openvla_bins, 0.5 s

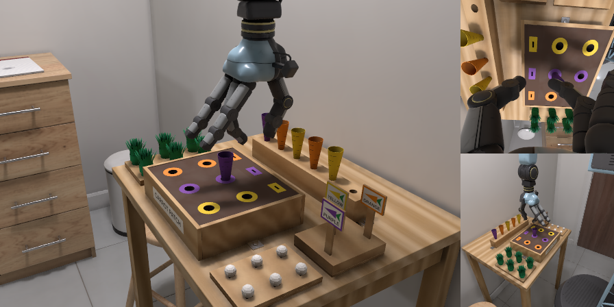R 49 -45 831, 0 91 41, -86 21 -46, 40, tips 0 -33 176, 30 122 160, 0 30 178, -30 122 160. Camera 472, 0 -91 -42

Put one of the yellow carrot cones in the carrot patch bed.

195 126 134 128 128 128 67 128 128 128 128 128 128 128 128 128 128 128 128
